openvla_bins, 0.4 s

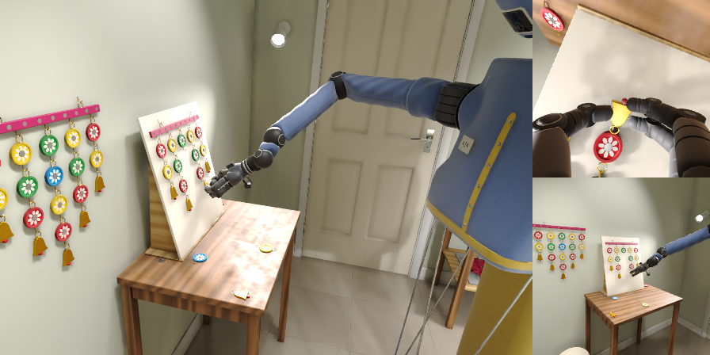R -231 42 1422, -83 43 34, -8 52 -85, 20, tips 0 -23 159, 15 16 160, -15 21 161. Base. Camera 720, 6 -94 -35

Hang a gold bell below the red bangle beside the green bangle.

122 132 130 133 119 149 8 128 128 128 128 128 128 128 128 128 128 128 128
